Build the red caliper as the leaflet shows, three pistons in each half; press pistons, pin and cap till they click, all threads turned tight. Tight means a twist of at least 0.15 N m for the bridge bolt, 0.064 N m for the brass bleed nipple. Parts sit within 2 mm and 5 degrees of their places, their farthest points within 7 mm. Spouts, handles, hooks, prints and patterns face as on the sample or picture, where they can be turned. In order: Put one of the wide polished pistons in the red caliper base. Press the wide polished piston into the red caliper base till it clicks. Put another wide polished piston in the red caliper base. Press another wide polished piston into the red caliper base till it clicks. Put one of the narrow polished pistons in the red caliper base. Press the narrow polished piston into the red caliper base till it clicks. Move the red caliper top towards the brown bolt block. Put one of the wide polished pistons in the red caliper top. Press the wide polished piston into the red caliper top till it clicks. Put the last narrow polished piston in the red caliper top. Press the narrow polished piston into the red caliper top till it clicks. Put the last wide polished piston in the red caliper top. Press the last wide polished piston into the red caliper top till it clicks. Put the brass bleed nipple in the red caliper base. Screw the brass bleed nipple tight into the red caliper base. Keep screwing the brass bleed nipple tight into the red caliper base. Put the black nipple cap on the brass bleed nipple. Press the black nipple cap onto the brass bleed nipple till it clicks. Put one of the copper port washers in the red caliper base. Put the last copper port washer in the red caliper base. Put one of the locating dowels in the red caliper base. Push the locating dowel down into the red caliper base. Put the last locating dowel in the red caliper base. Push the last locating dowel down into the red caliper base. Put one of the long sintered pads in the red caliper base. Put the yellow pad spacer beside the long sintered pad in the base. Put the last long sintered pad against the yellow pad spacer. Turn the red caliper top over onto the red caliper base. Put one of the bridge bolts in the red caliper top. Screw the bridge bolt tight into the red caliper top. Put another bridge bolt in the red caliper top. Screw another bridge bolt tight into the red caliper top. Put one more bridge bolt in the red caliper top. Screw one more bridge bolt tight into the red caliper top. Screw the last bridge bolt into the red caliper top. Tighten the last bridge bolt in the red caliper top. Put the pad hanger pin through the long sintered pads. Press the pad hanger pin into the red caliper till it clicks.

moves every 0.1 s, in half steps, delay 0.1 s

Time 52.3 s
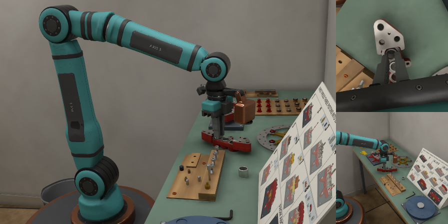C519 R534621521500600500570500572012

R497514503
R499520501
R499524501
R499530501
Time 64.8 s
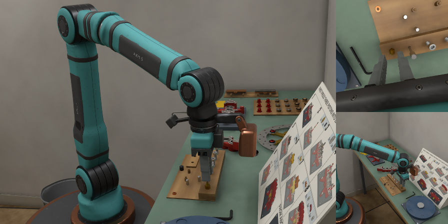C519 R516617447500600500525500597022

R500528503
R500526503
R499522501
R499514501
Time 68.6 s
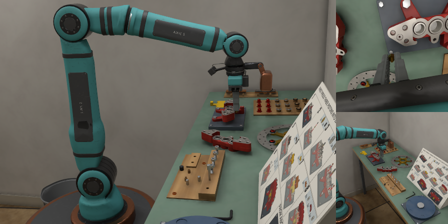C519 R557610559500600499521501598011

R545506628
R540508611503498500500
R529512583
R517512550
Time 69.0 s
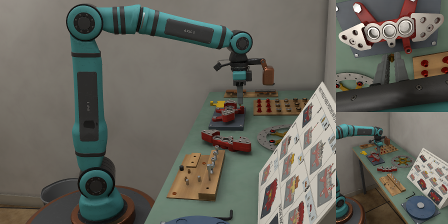C519 R564612579500600499519501598011

hold
R501500507
hold
hold
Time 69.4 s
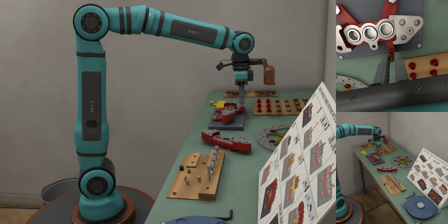C519 R566613584500600500519500598011

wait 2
R497498497
hold
R499498496
hold
R499498499
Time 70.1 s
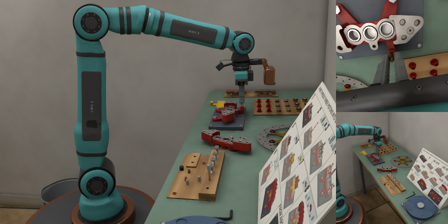C519 R566613583500600500519500598011

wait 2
R499502499
R499506499
R499508499
R497510500
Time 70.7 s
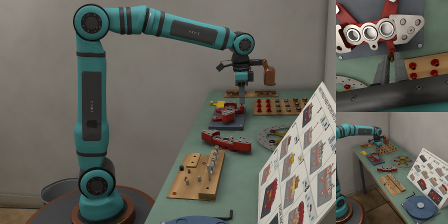C519 R566615583500600500519500598011

R497510500
R497510500
hold
R499502499
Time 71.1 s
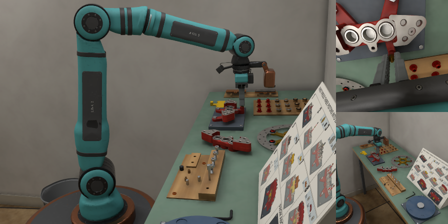C519 R566616583500600500519500598011

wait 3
R499500499499508499504
R497500500499546499500
R497500500499590499500
R497500500500624500500
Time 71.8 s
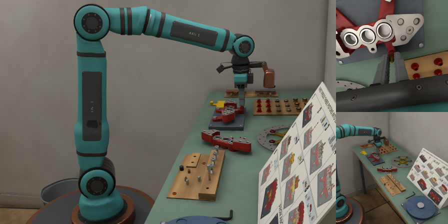C519 R566616583500600500540500592011

R497500500500638500500
R499500499500640500500
R499500499500640500500
R499500499500640500500
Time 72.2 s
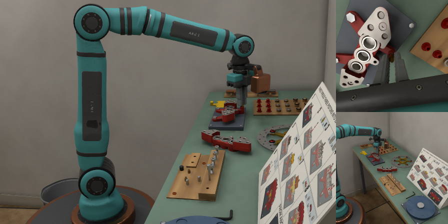C519 R566616583500600500594500535011

R497500500500634500500
R497500500500596500500
R497500500500552500510
R497500500500518500504
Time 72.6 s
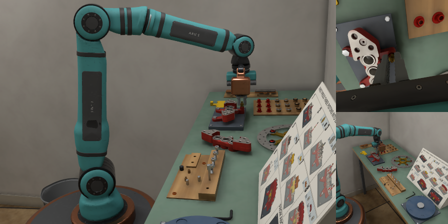C519 R566616583500600500597500474015

hold
hold
hold
R501500507
R503502514
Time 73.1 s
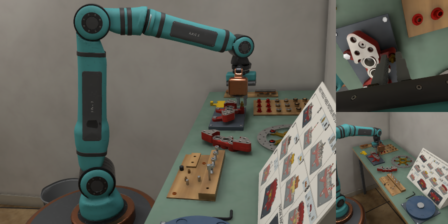C519 R566617584500600500596500472015

R500504517
R494500508
R485498487
R482496470
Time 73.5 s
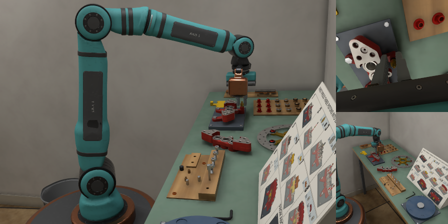C519 R566617585500600500596499472016

R489496466
R503496477
R511498503
R516498526
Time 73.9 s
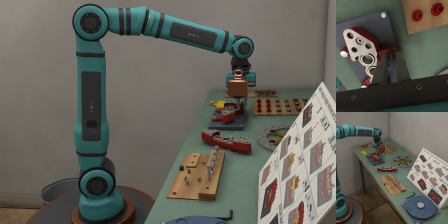C519 R566617582500600500596500472016

R506500530
R493498518
R482498493
R479496473
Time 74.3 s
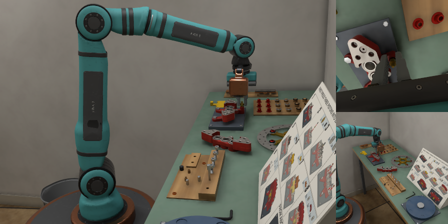C519 R566617585500600499596500472016

R489496469
R502496479
R513498505
R516498526
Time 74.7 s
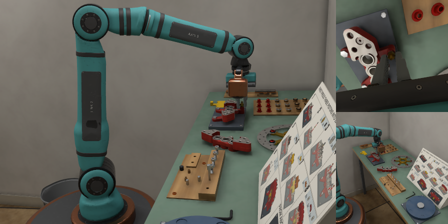C519 R565617582500600500596500472016

R506498530
R493498518
R482498493
R479496473
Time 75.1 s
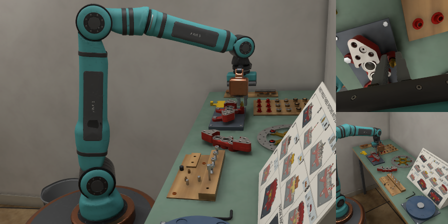C519 R566617585500600499596500472016

R491496467
R503496480
R513498505
R516498526
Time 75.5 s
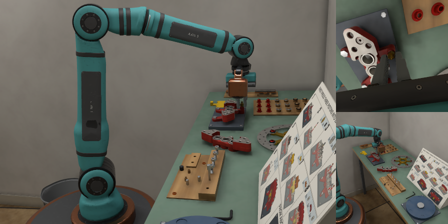C519 R566617582500600500596500472016

R506498530
R494498520
R482498493
R477498473
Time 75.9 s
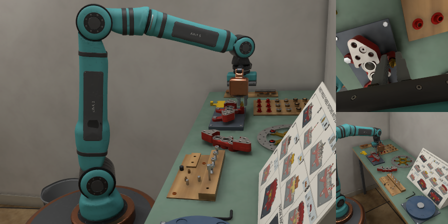C519 R566617585500600499596500472016

R487496469
R495496477
hold
hold
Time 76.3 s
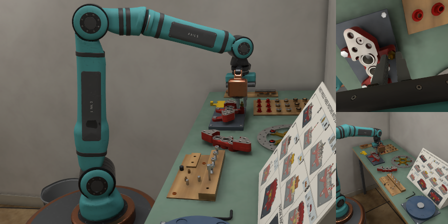C519 R565617581501600500596499472015

hold
hold
R503498497
R507498499
R514498514
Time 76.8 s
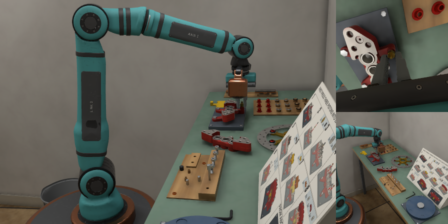C519 R565617581500600500596500472015

R515498530
R506498533
R492498521
R483498494
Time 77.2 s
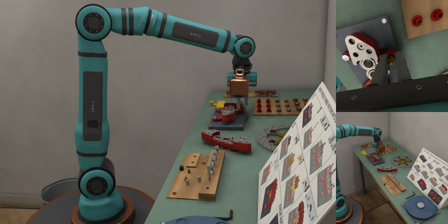C519 R566617585499600499596500472015

R479496473
R489496469
R503496480
R513498505
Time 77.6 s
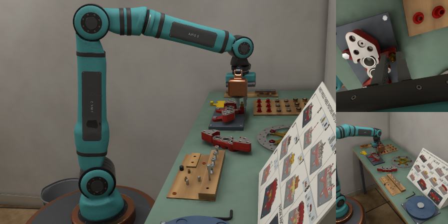C519 R565617582501600500596499472015

R516498526
R506498530
R493498518
R483498494
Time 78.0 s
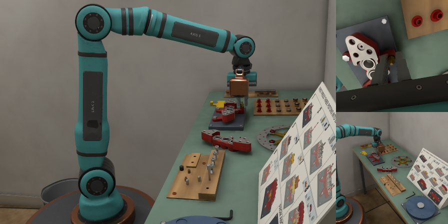C519 R566617585500600499596500472015

R479498473
R489496469
R502496479
R513496505
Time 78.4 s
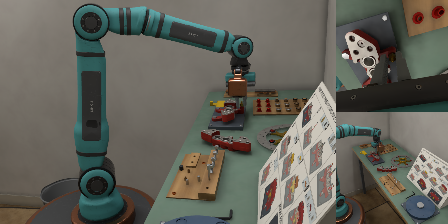C519 R565617582501600500596499472015

R516498526
R506500530
R494500520
R482498493
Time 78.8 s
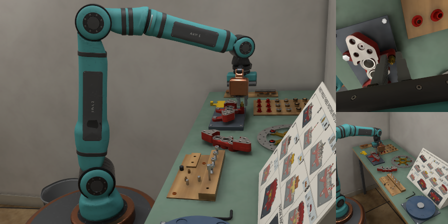C519 R566617585500600499596500472015

R478496471
R491496467
R502496479
R513496505
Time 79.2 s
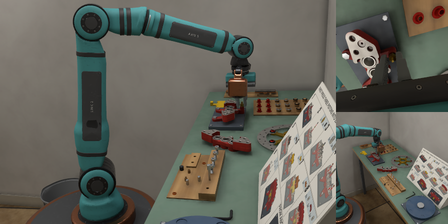C519 R565617582501600500596499472015

R516498526
R508498531
R494498520
R482498493
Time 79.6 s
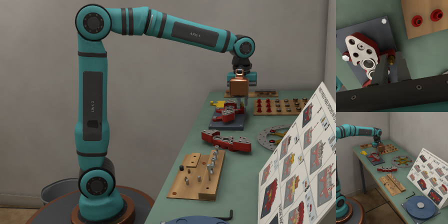C519 R566617585500600499596500472015

R478498471
R488498467
R502496479
R514496506
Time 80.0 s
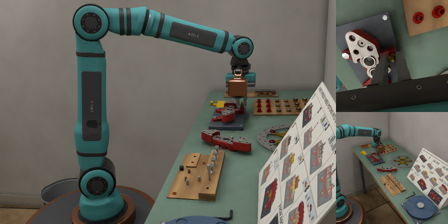C519 R565617582501600500596499472016

R516498526
R508498531
R494498520
R483498494
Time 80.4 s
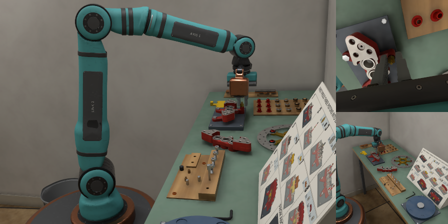C519 R566617585500600499596500472016

R479498473
R488498467
R502498479
R513496505
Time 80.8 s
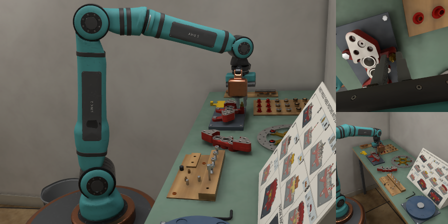C519 R565617582501600500596499472016

R518498524
R511498529
R502498520
R496496510
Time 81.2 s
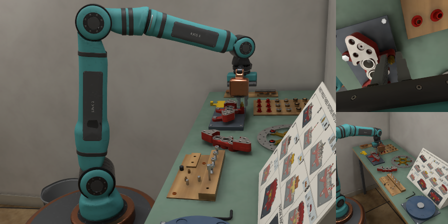C519 R567617585500600499596500472016

hold
hold
hold
R499498499
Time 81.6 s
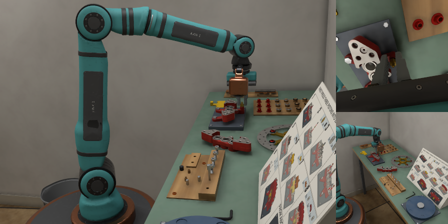C519 R566617586500600500596500472015

hold
R496498498
R493498501
R487498493
R482498476
R484498466
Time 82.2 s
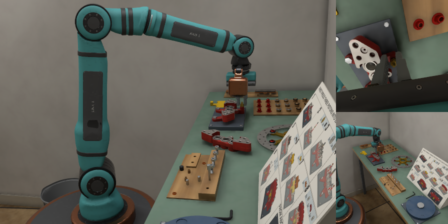C519 R566617585501600500596499472016

R495496469
R509496492
R517496517
R512498530
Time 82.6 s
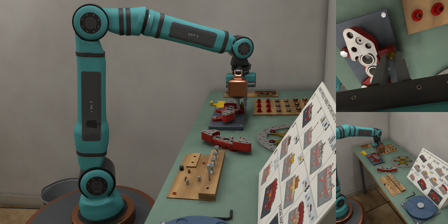C519 R565617582500600500596500472016

R501498527
R487498507
R479498481
R484498469
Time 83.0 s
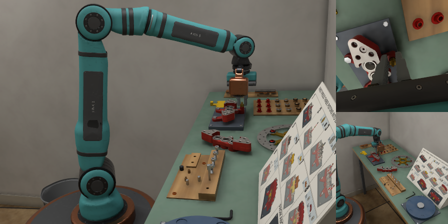C519 R566617585500600499596500472016

R496498470
R509498492
R515498516
R512498530
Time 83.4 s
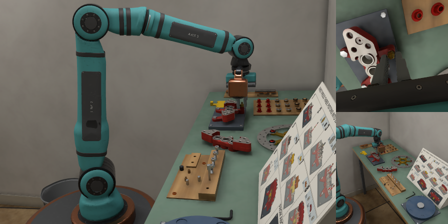C519 R565617582500600500596500472016

R501498527
R487498507
R479496481
R484496469
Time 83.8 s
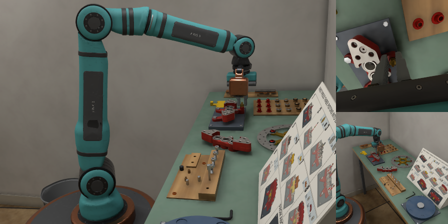C519 R566617585500600499596500472016

R498496472
R507496490
R517496517
R512498530
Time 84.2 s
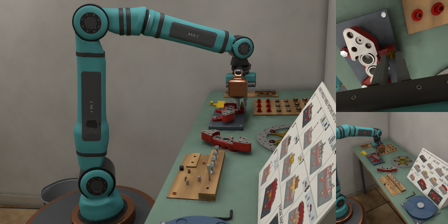C519 R566617582500600500596500472016

R499498528
R488500508
R479498481
R484496469
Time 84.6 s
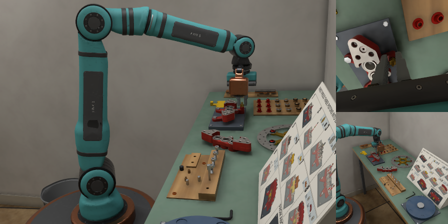C519 R566617585500600499596500472016

R496496470
R507496490
R515498516
R512498530
